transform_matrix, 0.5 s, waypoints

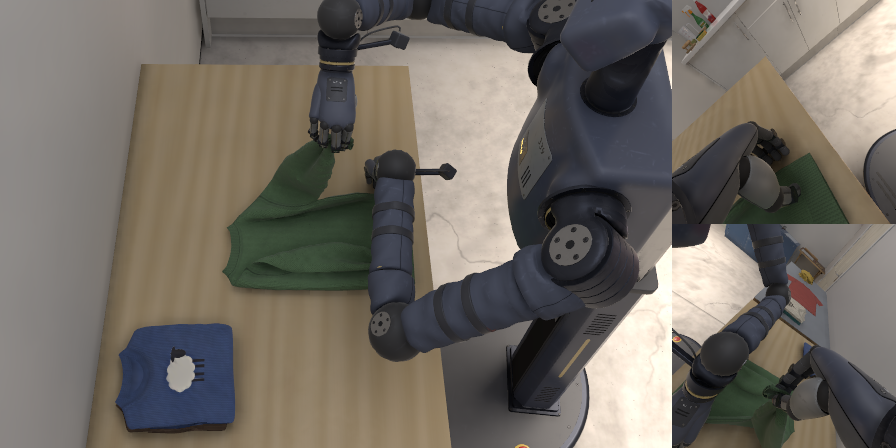R 428 -79 261, 0 0 -100, -5 100 0, 0, tips 14 37 125, 19 53 126, 6 51 127, -13 47 122, -28 49 109. L 319 -146 17, -2 10 -100, -11 99 10, 42, tips 15 -18 124, 21 -75 125, 4 -75 125, -13 -76 122, -28 -78 109. Base. Camera 407 781 1327, 1 -54 -84, -100 -9 4
right matrix: -0.999 -0.047 -0.002 0.428 -0.047 0.999 0.003 -0.079 0.002 0.003 -1.000 0.261; gripper: 0.000; thumb: 0.014 0.037 0.125; index: 0.019 0.053 0.126; middle: 0.006 0.051 0.127; ring: -0.013 0.047 0.122; little: -0.028 0.049 0.109
left matrix: -0.994 -0.112 -0.017 0.319 -0.113 0.989 0.097 -0.146 0.006 0.098 -0.995 0.017; gripper: 0.042; thumb: 0.015 -0.018 0.124; index: 0.021 -0.075 0.125; middle: 0.004 -0.075 0.125; ring: -0.013 -0.076 0.122; little: -0.028 -0.078 0.109
base: 0.000 0.000 0.000

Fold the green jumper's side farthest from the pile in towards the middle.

right matrix: -0.999 -0.047 -0.001 0.427 -0.047 0.999 0.003 -0.079 0.000 0.003 -1.000 0.262; thumb: 0.018 0.067 0.112; index: 0.019 0.037 0.120; middle: 0.005 0.040 0.121; ring: -0.013 0.048 0.122
left matrix: -0.994 -0.113 -0.006 0.318 -0.113 0.988 0.108 -0.142 -0.006 0.108 -0.994 0.013; gripper: 0.026; thumb: 0.015 -0.027 0.124; index: 0.021 -0.069 0.125; middle: 0.004 -0.066 0.125; ring: -0.013 -0.064 0.122; little: -0.028 -0.068 0.109
base: 0.000 0.000 -0.001
